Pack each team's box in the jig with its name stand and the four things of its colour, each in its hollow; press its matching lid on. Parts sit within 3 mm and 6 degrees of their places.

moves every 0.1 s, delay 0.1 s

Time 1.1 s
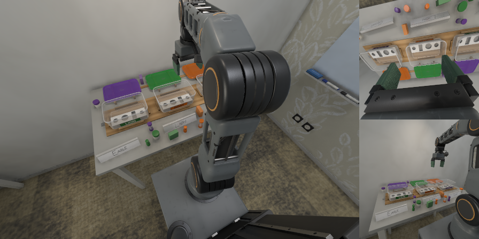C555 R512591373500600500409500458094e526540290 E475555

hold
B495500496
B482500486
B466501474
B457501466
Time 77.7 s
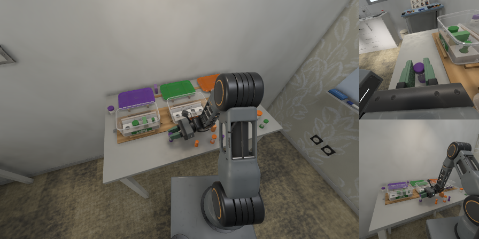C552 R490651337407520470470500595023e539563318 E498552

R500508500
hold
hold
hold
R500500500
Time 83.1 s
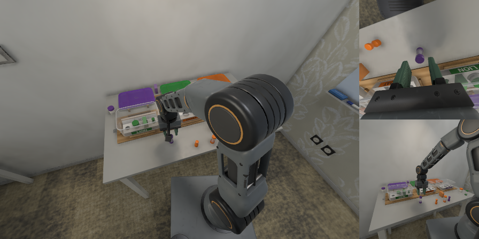C552 R492645338501600496403500475041e529544283 E498552

hold
hold
hold
R500511500
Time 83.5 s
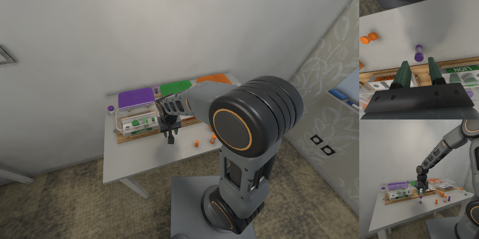C552 R492645338500600500405500470041e530543282 E498552

R500521500
R500523500
R500518500500500500486
R500512500
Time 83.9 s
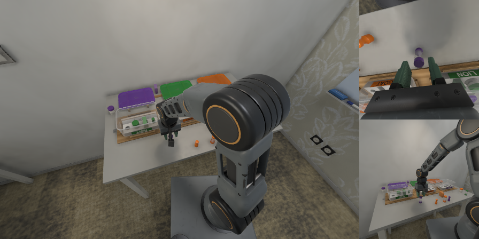C552 R492653338500600500405500470041e527545286 E498552

R500507500
hold
hold
R500500500500500500493
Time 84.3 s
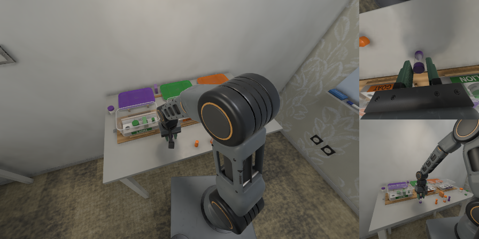C552 R492655338500600500405500470027e526546287 E498552

hold
hold
hold
R502488502500500500497
R507475505500500500497
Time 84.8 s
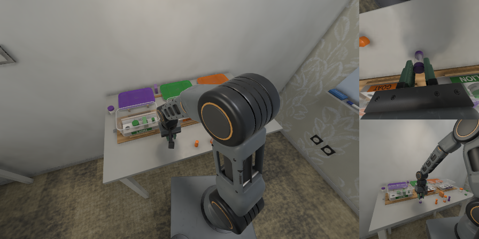C552 R492655338500600500405500470023e527545287 E498552

R517467513
R527467521
R536473527
R540479530
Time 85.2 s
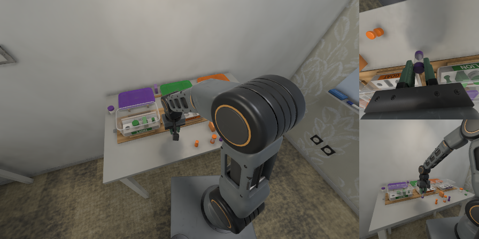C552 R502641346500600500405500470023e533543283 E498552

R541484531
R541485532
R542486532
R542486532
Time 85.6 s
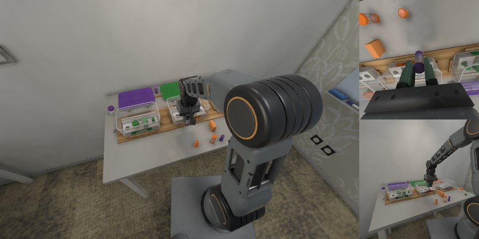C552 R517635357500600500405500470023e537544286 E498552

R542486532
R542486532
R542486532
R542485532
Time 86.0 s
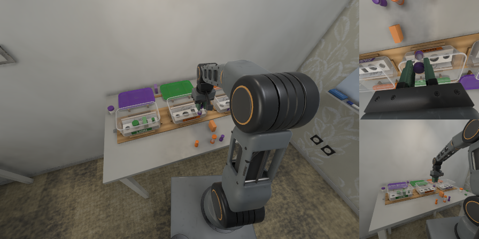C552 R535629370500600500405500470023e541546293 E498552

R542485532
R542486532
R542487532
R541490532
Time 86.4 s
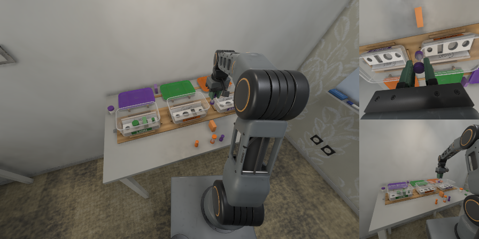C552 R552623384500600500405500470023e547551303 E498552

R540502531
R536517528
R525534519
R513544510
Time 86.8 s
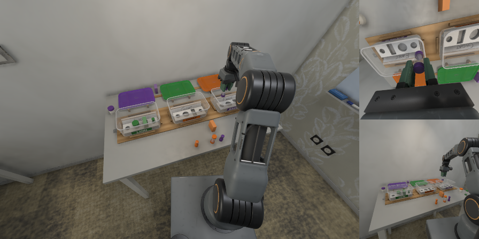C552 R568625396500600500405500470023e553560315 E498552

R504542503
R500532501
R499517500
hold
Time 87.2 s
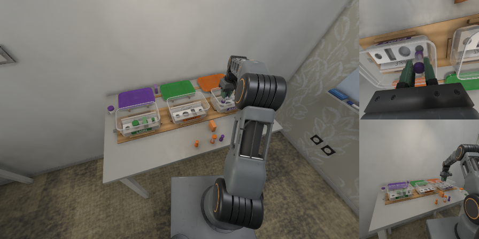C552 R570641397500600500405500470023e554564318 E498552

R500500500
hold
R500501500
R500507500
R500513500
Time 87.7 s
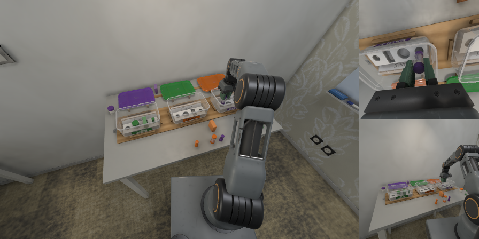C552 R570642397500600500405500470023e554564318 E498552

R500515500
R500514500
R500512500
R500510500
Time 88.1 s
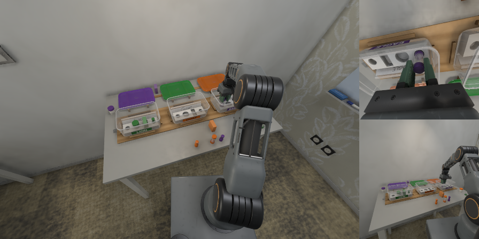C552 R570648397500600500405500470023e554566320 E498552

R500506500
hold
hold
R500500500500500500508
hold
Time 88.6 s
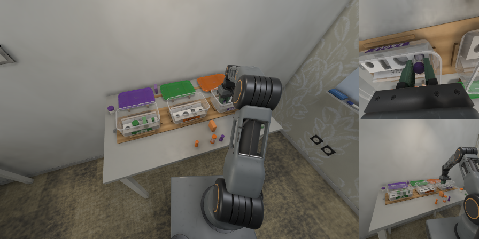C552 R570650397500600500405500470023e554566320 E498552

hold
hold
R500498500
R500487500
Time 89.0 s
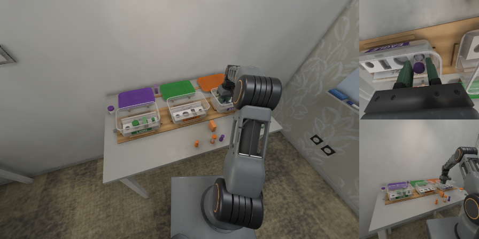C552 R570650397500600500405500470031e554566320 E498552

R503474499
R512464496
R524464492500500500521
R537478488
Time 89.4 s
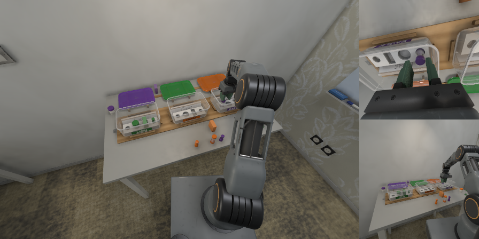C552 R573639396500600500405500470031e556562316 E498552

R546496485
R549510484
R549516485
R549518485
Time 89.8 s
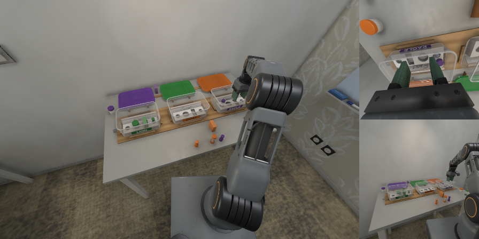C552 R592638390500600500405500470052e564563314 E498552

R549518484
R549517484
R547516485
R539514488
